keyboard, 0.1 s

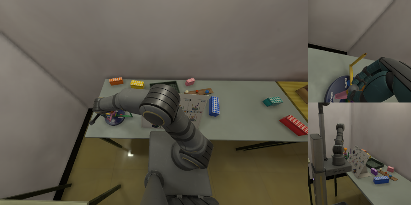R -312 595 265, 3 99 -11, -73 10 68, 12, tips 13 24 105, 18 48 106, 5 49 105. Base. Camera 752, 0 86 52, 100 0 0

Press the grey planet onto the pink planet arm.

> r2 z2 index 0 1 0
